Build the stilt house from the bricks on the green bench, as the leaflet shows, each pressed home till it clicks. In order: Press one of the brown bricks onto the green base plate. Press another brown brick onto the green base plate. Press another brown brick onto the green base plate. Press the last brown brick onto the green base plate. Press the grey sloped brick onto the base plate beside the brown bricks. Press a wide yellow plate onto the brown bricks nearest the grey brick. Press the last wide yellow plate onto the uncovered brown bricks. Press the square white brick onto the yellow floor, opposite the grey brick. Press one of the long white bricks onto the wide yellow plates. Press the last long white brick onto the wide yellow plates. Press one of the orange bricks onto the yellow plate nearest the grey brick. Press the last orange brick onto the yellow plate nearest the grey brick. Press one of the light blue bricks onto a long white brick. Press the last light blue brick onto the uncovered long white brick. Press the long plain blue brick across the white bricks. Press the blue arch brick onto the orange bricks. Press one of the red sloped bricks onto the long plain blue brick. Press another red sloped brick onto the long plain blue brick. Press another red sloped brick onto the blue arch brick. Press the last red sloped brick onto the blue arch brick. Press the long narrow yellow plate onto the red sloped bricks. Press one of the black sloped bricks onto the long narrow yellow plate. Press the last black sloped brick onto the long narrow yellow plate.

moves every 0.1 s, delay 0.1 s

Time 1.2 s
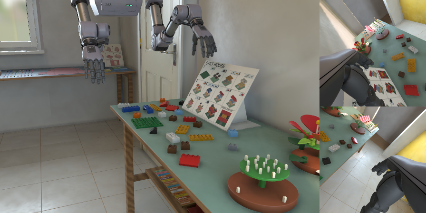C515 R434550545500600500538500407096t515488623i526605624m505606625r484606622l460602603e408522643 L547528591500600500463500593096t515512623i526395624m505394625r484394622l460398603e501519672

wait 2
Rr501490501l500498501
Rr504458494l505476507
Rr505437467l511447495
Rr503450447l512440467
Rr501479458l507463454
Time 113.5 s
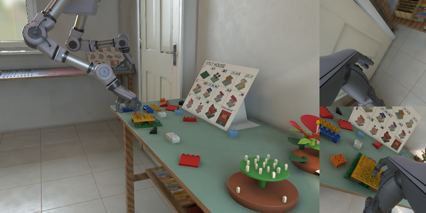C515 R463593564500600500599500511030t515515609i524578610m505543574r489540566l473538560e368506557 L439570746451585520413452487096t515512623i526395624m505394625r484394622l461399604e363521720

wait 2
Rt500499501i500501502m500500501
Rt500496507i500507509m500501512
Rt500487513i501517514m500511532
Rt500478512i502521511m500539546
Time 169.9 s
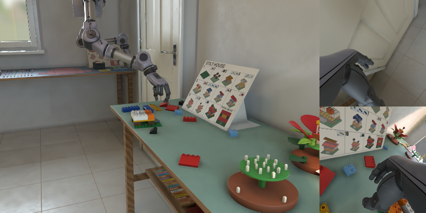C515 R503586605501600500581499442044t515517625i523576625m505576625r489540566l473538559e409513643 L428570844451585520413452487096t515512623i526395624m505394625r484394622l461399604e352521818

R513499521500481500500
R513499521500481501500
R514499522500481501500
R514499522500482500500
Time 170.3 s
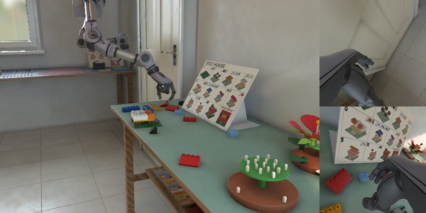C515 R509586614500600499594500466044t515517625i523576625m505576625r489540566l473538559e412513645 L428570844451585520413452487096t515512623i526395624m505394625r484394622l461399604e352521818

R514499523501482500500
R515498524501482500500
R516498524500483500500
R515499524500485500500
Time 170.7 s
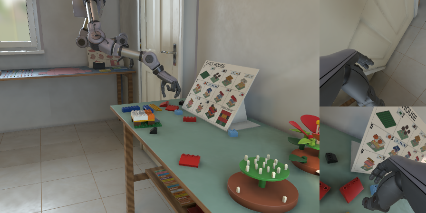C515 R516585624500600500600500492044t515517625i523576625m505576625r489540566l473538559e417514648 L428570844451585520413452487096t515512623i526395624m505394625r484394622l461399604e352521817

R513500522500488501500
R511499518500491501500
R507499511500495500500
hold
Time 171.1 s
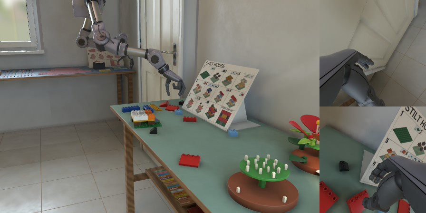C515 R521585632500600500600500508044t515517625i523576625m505576625r489540566l473538559e423515651 L428570844451585520413452487096t515512623i526395624m505394625r484394622l461399604e352521817

hold
hold
hold
R500500500 B501497500
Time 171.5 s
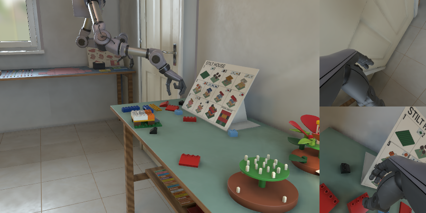C515 R521585633500600500600500509044t515517625i523576625m505576625r489540566l473538559e423515651 L428570844451585520413452487096t515512623i526395624m505394625r484394622l461399604e352521818

B503490500
B506482500
B509473500
B511466500
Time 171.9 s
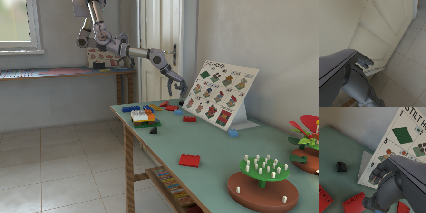C515 R524585626500600500600500509044t515517625i523576625m505576625r489540566l473538559e426515645 L431570837451585520413452487096t515512623i526395624m505394625r484394622l461399604e355521811

B513459500
B515452499
B517446499
B518441499
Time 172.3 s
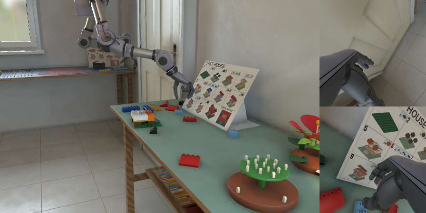C515 R533585607500600500600500508044t515517625i523576625m505576625r489540566l473538559e434515626 L439570818451585520413452487096t515512623i526395624m505394625r484394622l461399604e363521792

B520437500
B520436500
B521434500
B521432499
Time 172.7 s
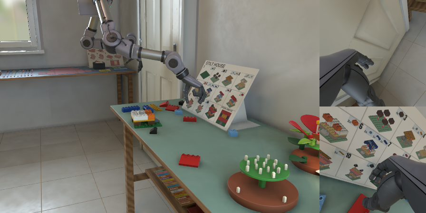C515 R544585581500600500600500508044t515517625i523576625m505576625r489540566l473538559e446515600 L451570792451585520413452487096t515512623i526395624m505394625r484394622l461399604e375521766

B522430499
B521432499
B521433500
B519438500
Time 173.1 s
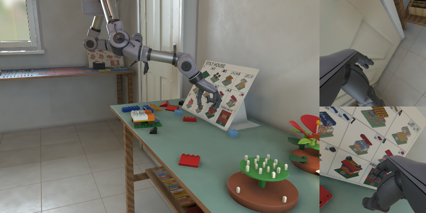C515 R557585552500600500600500508044t515517625i523576625m505576625r489540566l473538559e458515572 L464570764451585520413452488096t515512623i526395624m505394625r484394622l461399604e388521738

B519441500
B517446499
B515453499
B513460500
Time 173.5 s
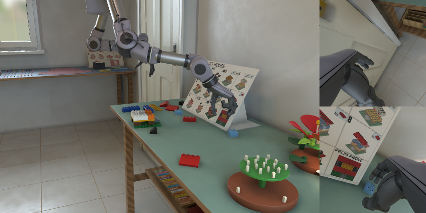C515 R567584529500600500600500508044t515517625i523576625m505576625r489540566l473538559e467515549 L474570741451585520413452488096t515512623i526395624m505394625r484394622l461399604e398521716

B511466500
B508474500
B506481500
B503489500
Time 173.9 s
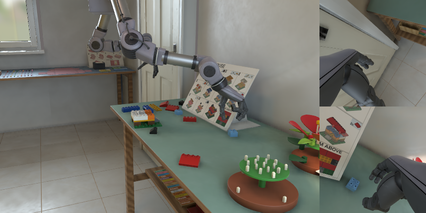C515 R571585518500600500600500508044t515517625i523576625m505576625r489540566l473538559e473515538 L479570730451585520413452488096t515512623i526395624m505394625r484394622l461399604e403521704

hold
hold
hold
hold
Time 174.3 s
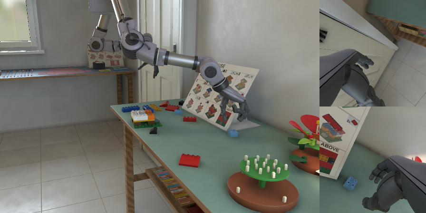C515 R571585518500600500600500508044t515517625i523576625m505576625r489540566l473538559e473515537 L479570729451585521413452488096t515512623i526395624m505394625r484394622l461399604e403521704

hold
hold
hold
R502505501
R503510503
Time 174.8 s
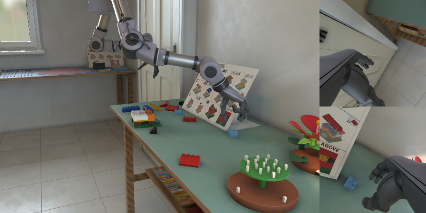C515 R572585518500600500600500508044t515517625i523576625m505576625r489540566l473538559e473515537 L479570729451585520413452488096t515512623i526395624m505394625r484394622l461399604e403521703

R504512504500499500500
R504511504
R502507502
hold
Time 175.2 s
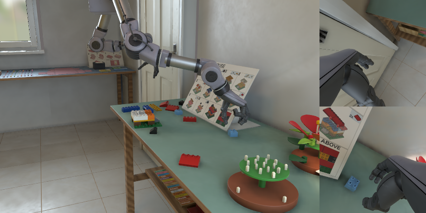C515 R573590519500600500600500509044t515517625i523576625m505576625r489540566l473538559e477516540 L479570729451585520413452488096t515512623i526395624m505394625r484394622l461399604e403521703

hold
R500500500
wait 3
R500500501
hold
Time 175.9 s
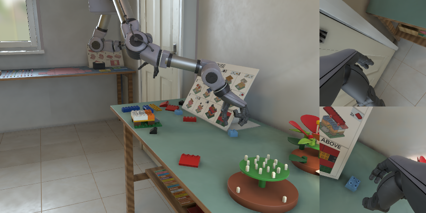C515 R573590519500600500600500509044t515517625i523576625m505576625r489540566l473538559e477516540 L479570729451585520413452488096t515512623i526395624m505394625r484394622l461399604e403521703

hold
hold
R502504506
R503508512
R505513519
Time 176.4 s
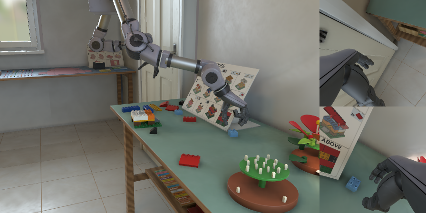C515 R574591521500600500600500509044t515517625i523576625m505576625r489540566l473538559e478516542 L479570729451585520413452488096t515512623i526395624m505394625r484394622l461399604e403521703

R506516520500499500500
R505517516
R503517509
R500517503
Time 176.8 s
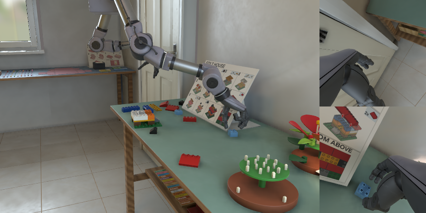C515 R576598528500600500600500510044t515517625i523576625m505576625r489540566l473538559e483517549 L479570729451585521413452488096t515512623i526395624m505394625r484394622l461399604e403521703

R500515501
R500509500
R500503500
hold
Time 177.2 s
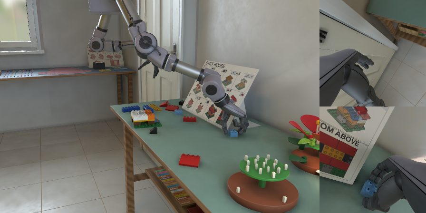C515 R576603528500600500600500510044t515517625i523576625m505576625r489540566l473538559e486517551 L479570729451585520413452488096t515512623i526395624m505394625r484394622l461399604e403521703

hold
R501500500t500502500i500498500m500499500
Rt500506500i500495500m500495500
hold
Rt500505500i500495500m500495500
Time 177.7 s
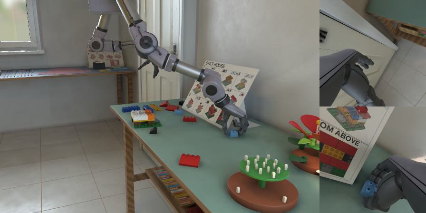C515 R576603528500600500600500510037t515521625i523573625m505574625r489540566l473538559e486517551 L479570729451585520413452488096t515512623i526395624m505394625r484394622l461399604e403521703

R500500500t500505500i500495500m500495500
Rt500505500i500495500m500496500
R500499500t500502500i499494500m500495500
R500498500t500508498i500496499m500497499
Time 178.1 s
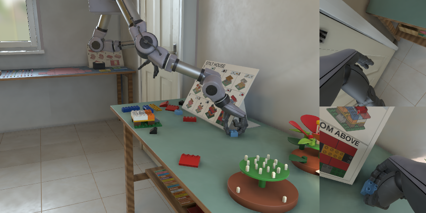C515 R576603528500600500600500510029t515524625i522568626m505569625r489540566l473538559e486517551 L479570729451585520413452488096t515512623i526395624m505394625r484394622l461399604e403521703

R500492500t502523493i499490497m500491497r500500498l500500498
R500485499t504537485i499484494m500486493r500500497
R496479498t505539483i498481493m500483492l500500497
R490477496501499500500i498479493m500481492r500500497
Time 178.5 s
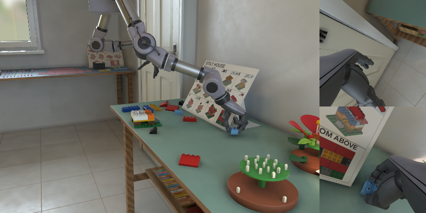C515 R576598528500600500600500510026t515527624i522567625m505568625r489540563l473538557e481518548 L479570729451585520413452488096t515512623i526395624m505394625r484394622l461399604e403521703

R479477493501498500500r500500497l500500498
R468479489500497500500l500500498
R458483486501496500500r500500497l500500498
R451486484501496500500
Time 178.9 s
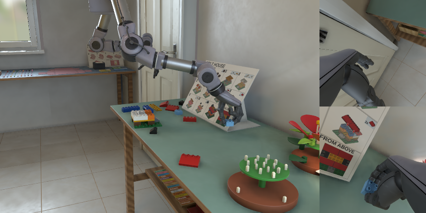C515 R566589525500600500599500513025t515527624i522568625m505568625r489540560l473538555e464517537 L479570729451585520413452488096t515512623i526395624m505394625r484394622l461399604e403521704

R449488483501496500500r500501497l500501498
R449490483501495500500
R453492485501496500500
R459493486501497500500r500501499l500501498
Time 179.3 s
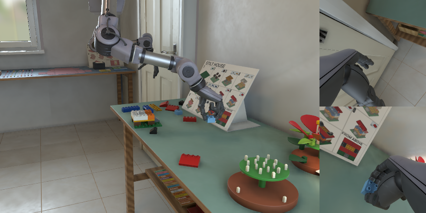C515 R544584519501600500598499519025t515527624i522568625m505568625r488541557l473539553e443505519 L479570729451585520413452488096t515512623i526395624m505394625r484394622l461399604e403521704

R469494490501498501500
R479496493
R488498497501499500500
hold
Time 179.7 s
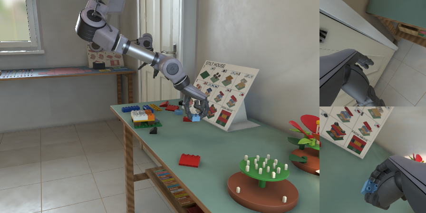C515 R532582515500600501598500522025t515527624i522568625m505568625r488542556l472540551e437494511 L479570729451585520413452488096t515512623i526395624m505394625r484394622l461399604e403521704

hold
hold
hold
hold
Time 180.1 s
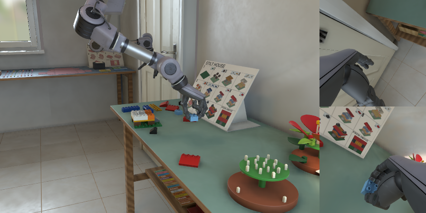C515 R532582515500600502597499522025t515527624i522568625m505568625r488542556l472540551e437494511 L479570729451585520413452488096t515512623i526395624m505394625r484394622l461399604e403521703

R500500499
hold
R500500499
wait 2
B499501500
B496505500
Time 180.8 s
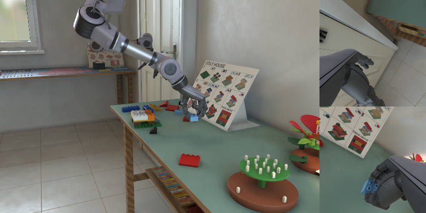C515 R532582515500600502597499522025t515527624i522568625m505568625r488542556l472540551e437494511 L479570729451585520413452488096t515512623i526395624m505394625r484394622l461399604e403521704

B489514500
B480524500
B472533500
R497502502 B466540500
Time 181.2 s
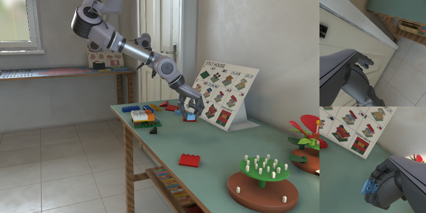C515 R526581521500600502597499522025t515527624i522568625m505568625r488542556l472540551e429494519 L473570735451585520413452488096t515512623i526395624m505394625r484394622l461399604e395521711

B462545499
B459549499
B458550499
B459549500
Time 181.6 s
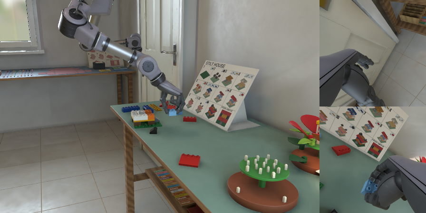C515 R506582539500600502598499522025t515527624i522568625m505568625r488542556l472540551e409494538 L454570753451585521413452488096t515512623i526395624m505394625r484394622l461399604e376521730

B461546500
B465541500
Rt506537484r500501499l500501500 B471533500
B478526500
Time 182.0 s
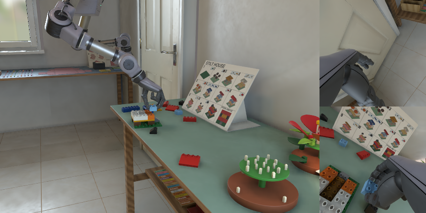C515 R488582556500600502598499522025t515527624i522568625m505568625r488542556l472540551e392494554 L436570770451585521413452488096t515512623i526395624m505394625r484394622l461399604e358521746

B487516500
hold
hold
hold
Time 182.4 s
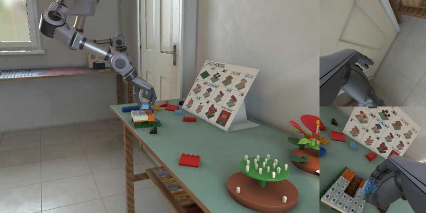C515 R482582562500600502598499522025t515527624i522567625m505568625r488543555l472541551e388494558 L430570776451585521413452488096t515512623i526395624m505394625r484394622l461399604e355521750

hold
hold
hold
hold
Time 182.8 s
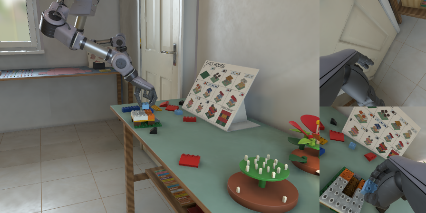C515 R483582561500600502598499522025t515527624i522568625m505568625r488543555l472541551e388494557 L431570775451585521413452488096t515512623i526395624m505394625r484394622l461399604e355521750

hold
hold
R497504501
R495507502
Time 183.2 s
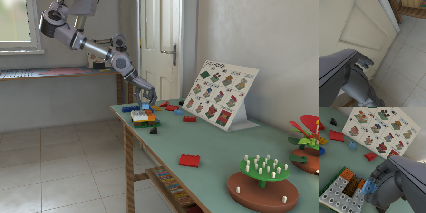C515 R483582561500600502598499522025t515527624i522568625m505568625r488543555l472541551e388494558 L431570775451585521413452488096t515512623i526395624m505394625r484394622l461399604e355521750

R495511502
R498512500
R500508500
hold
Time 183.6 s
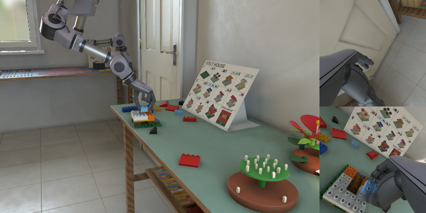C515 R481586562500600502598499522025t515527624i522568625m505568625r488543555l472541551e388498561 L431570775451585521413452488096t515512623i526395624m505394625r484394622l461399604e355521750

R500500500
hold
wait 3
R501500500
hold
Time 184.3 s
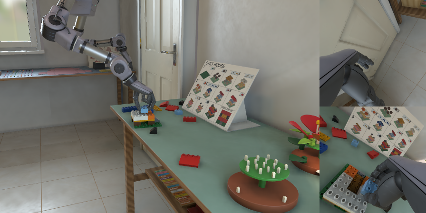C515 R481587562500600502598499522025t515527624i522568625m505568625r488543555l472541551e388498561 L431570775451585521413452488096t515512623i526395624m505394625r484394622l461399604e355521750

hold
hold
R498503500499500500500
R496506500498499499500
R497506500
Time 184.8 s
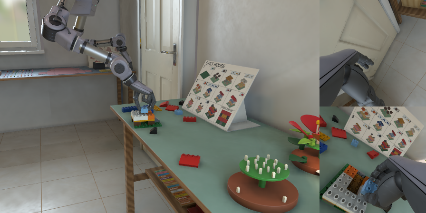C515 R481587561500600501597499522025t515527624i522567625m505568625r488543555l472541551e387499562 L431570775451585521413452488096t515512623i526395624m505394625r484394622l461399604e355521750

R500504500
R502502499
R501503499
R500505500
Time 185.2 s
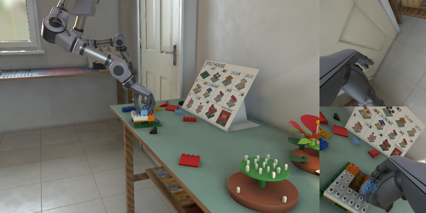C515 R481589561501600500597499523025t515527624i522568625m505568625r488543555l472541551e387500563 L431570775451585521413452488096t515512623i526395624m505394625r484394622l461399604e355521750

R499506501
R499508501
R498510502
R498508502
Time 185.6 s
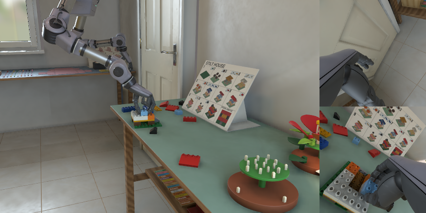C515 R481590561501600500597499523025t515527624i522567625m505567625r488543555l472541551e388502564 L431570775451585521413452488096t515512623i526395624m505394625r484394622l461399604e355521750

Rt505538483
hold
hold
R499503501t502521494i499490497m500491497
R499500500t500501500i500500501m500499500
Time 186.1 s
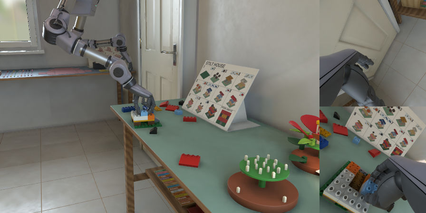C515 R481590561501600500597499523026t515527624i522567625m505567625r488543555l472541551e388502564 L431570775451585520413452488096t515512623i526395624m505394625r484394622l461399604e355521750

R500499500t500499500i500501500m500501500
hold
Rt500500499i500500499m500500499
Rt500500499i500501500m500501500
Rt500496500i500505500m500505500r500500501
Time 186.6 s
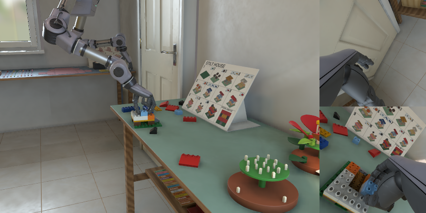C515 R481590561501600500597499523030t515524624i522569625m505569625r488543555l472541551e388501563 L431570775451585521413452488096t515512623i526395624m505394625r484394622l461399604e355521750

Rt500492500i501508500m500508500r500498505l500498504
Rt500494500i500505500m500506500r500497506l500499504
R500495500t500498500m500502500r500498507l500499504
R500486500i500499500m500499500r500499506l500499504
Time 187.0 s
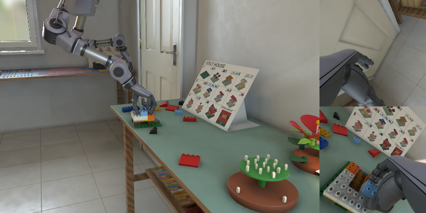C515 R481589561501600500597499523043t515518624i523576626m505576625r489540562l473539555e388501563 L431570775451585521413452488096t515512623i526395624m505394625r484394622l461399604e355521750

R502481502t500499500i500501500m500500501l500499504
R506481505500499500500t500499500m500501500l500499503
R514486512500498500500l500499502
R523491520500496500500
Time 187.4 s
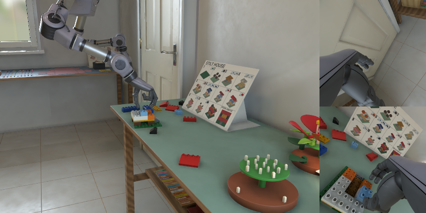C515 R484582563501600500597499524044t515517624i523576626m505576625r489540565l473538559e388497560 L431570775451585521413452488096t515512623i526395624m505394625r484394622l461399604e355521750

R531498527500495500500
R537504531500494500500
R540508534500493501500
R540509535500493501500
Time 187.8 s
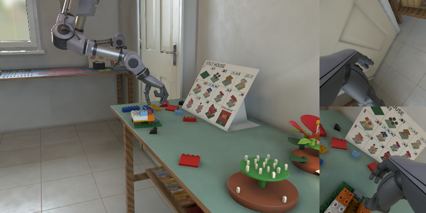C515 R499583576500600500595500533044t515517624i523577626m505577625r489540566l473537559e399511573 L431570775451585521413452488096t515512623i526395624m505394625r484394622l461399604e355521750

R539510534500493500500
R539511533500493500500
R537510531500493500500
R534508529499494500500
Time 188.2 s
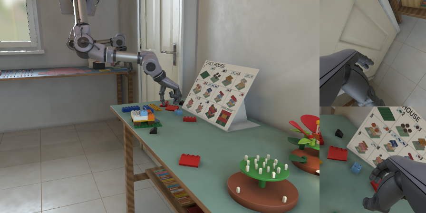C515 R516587589500600500591500542044t515517624i523577626m505577625r489540566l473537559e417520590 L431570775451585521413452488096t515512623i526395624m505394625r484394622l461399604e355521749

R527507524499496500500
R520505518
R512503510500499500500
hold
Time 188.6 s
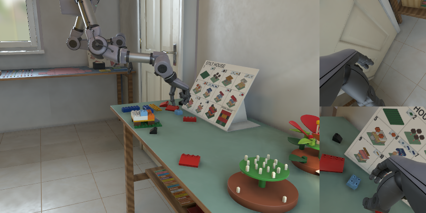C515 R525590597500600500589500546044t515517624i523577626m505577625r489540566l473537559e428521599 L431570775451585521413452488096t515512623i526395624m505394625r484394622l461399604e355521750

R501500500
hold
hold
R499504506
